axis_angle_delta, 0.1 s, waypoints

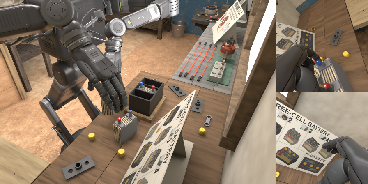R 472 -290 340, 0 0 -100, 100 0 0, 96, tips 15 -12 123, 21 106 124, 4 106 125, -13 107 122, -28 104 102. L 307 -118 199, 0 0 -100, -49 87 0, 46, tips 14 -6 125, 13 -87 125, 6 -45 63, -10 -43 56, -22 -42 51. Base. Camera 780 -587 671, -46 65 -61, 81 58 2

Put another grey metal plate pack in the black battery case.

right position: -0.1 0.0 0.0; rotation: -0.79 -0.59 0.13 0.1
left position: 0.8 1.4 2.3; rotation: 0.02 -0.02 1.00 10.0; gripper: 3.0; thumb: 0.3 -4.0 -0.7; index: 0.5 3.9 -0.7; middle: 0.0 0.1 0.1; ring: 0.0 0.0 0.0; little: 0.0 0.0 0.0
base: 0.0 0.0 0.0
